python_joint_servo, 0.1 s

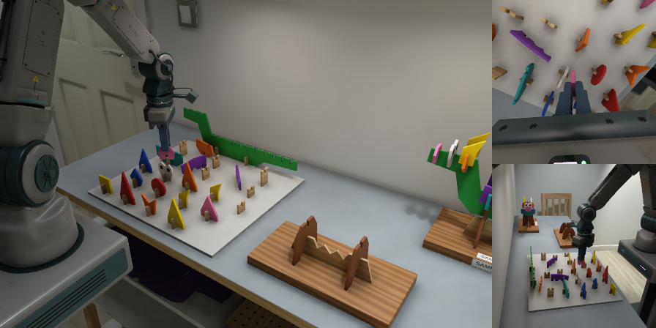R joints -24 27 -18 117 13 38 57, 495 73 138, 0 0 -100, -86 -52 0, 5. Torso joints 519. Base. Camera -261 -702 653, 73 49 -48, 55 -83 -2
arm.servo_j([-0.422, 0.465, -0.312, 2.041, 0.231, 0.668, 0.987])
arm.gripper.move(0.005)
torso.move(0.519)
base.move(0.000, 0.000, 0.000)

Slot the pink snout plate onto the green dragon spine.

arm.servo_j([-0.440, 0.496, -0.270, 1.894, 0.188, 0.774, 0.920])
arm.gripper.move(0.000)
